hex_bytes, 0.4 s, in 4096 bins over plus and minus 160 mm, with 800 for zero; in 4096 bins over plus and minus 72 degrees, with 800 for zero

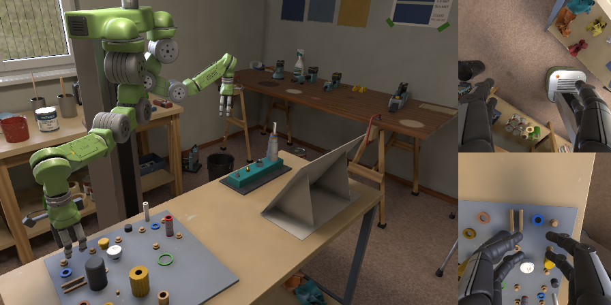R -423 648 715, 1 100 1, -69 0 72, 36, tips 18 -26 147, 18 26 146, -18 26 147, -18 -26 147. L 2 583 1712, 0 100 0, -15 0 -99, 126, tips 18 74 147, 18 -74 147, -18 -74 147, -18 74 147. Base. Camera 751, 1 44 90, 100 -2 0

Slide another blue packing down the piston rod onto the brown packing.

86187594E8088067C6B6B8008008008008008008008008008008008007FB8017FE800800800000800800800800800800800800800800800800800800800
